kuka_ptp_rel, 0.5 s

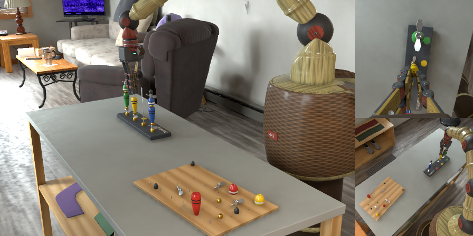R joints 37 38 23 66 0 54 39, 603 -426 157, -1 0 -100, -97 -24 1, 9. Torso joints 287. Base. Camera 1149 1339 628, -37 -88 -31, -92 39 -3

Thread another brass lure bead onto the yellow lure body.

PTP_REL {A1 0.03, A2 0.63, A3 0.52, A4 0.03, A5 0.33, A6 -1.31, A7 0.13}
GRIP(21.5)
